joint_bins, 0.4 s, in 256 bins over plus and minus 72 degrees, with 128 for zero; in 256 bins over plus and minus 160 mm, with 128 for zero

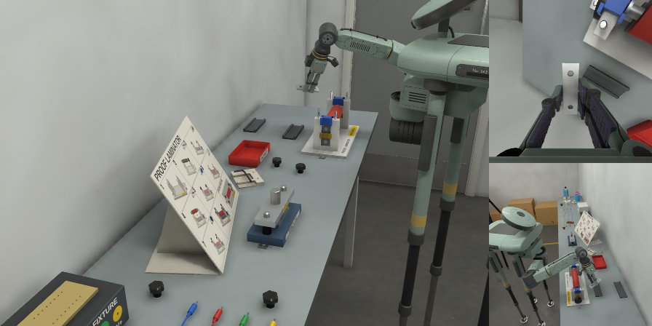R joints 76 110 -66 106 96 -90 -11, 728 -162 186, 41 -13 -90, -64 67 -38, 25. Torso joints 561. Base. Camera -362 1529 735, 59 -69 -41, -77 -64 -3

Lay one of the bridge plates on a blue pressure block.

140 131 139 121 150 104 148 36 129 128 128 128
